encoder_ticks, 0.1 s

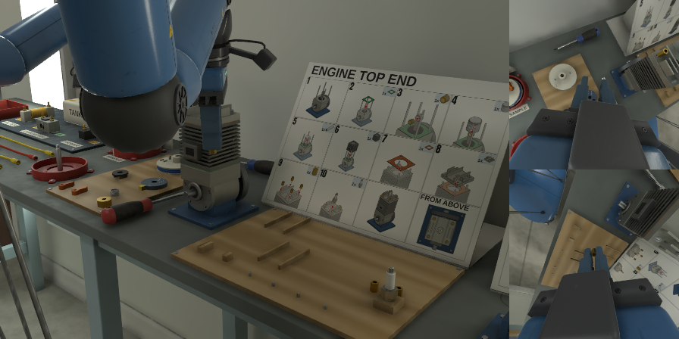R joints -32 10 104 0 -108 -97, 446 11 176, 10 6 -99, 77 63 11, 9. L joints 24 10 96 36 -84 -57, 578 295 189, 54 -40 -74, -60 -80 0, 24. Torso joints 798. Base. Camera -175 -603 415, 72 61 -31, 65 -76 0
1686,2162,3231,2046,824,942,9,2321,2160,3144,2456,1095,1394,24,798,0,0,2048

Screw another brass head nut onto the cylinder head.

1660,2227,3235,2047,786,756,0,2321,2161,3142,2456,1095,1393,24,798,0,0,2048
